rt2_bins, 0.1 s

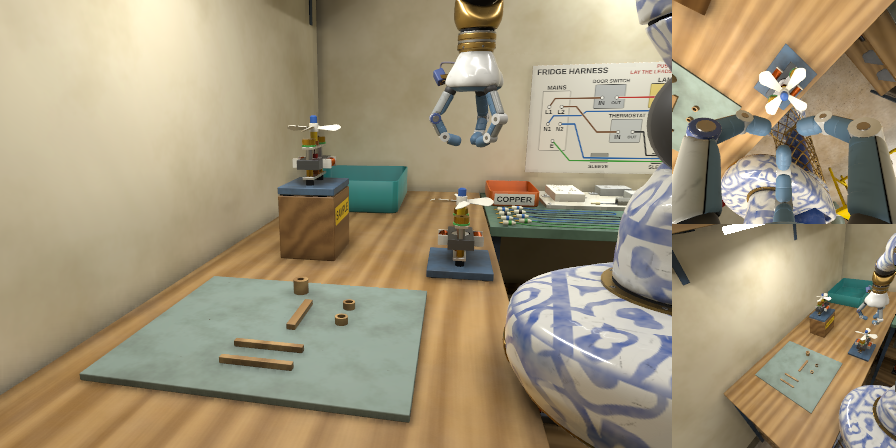R 319 -294 221, 1 0 -100, -94 -33 -1, 32, tips 0 -24 132, 21 12 132, -21 12 133. Base. Camera 211 558 290, 37 -90 -24, -92 -38 -1

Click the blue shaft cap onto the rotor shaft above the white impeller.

1 128 128 128 128 128 128 199 128 128 128 128 128 128 128 128 128 128 128 128
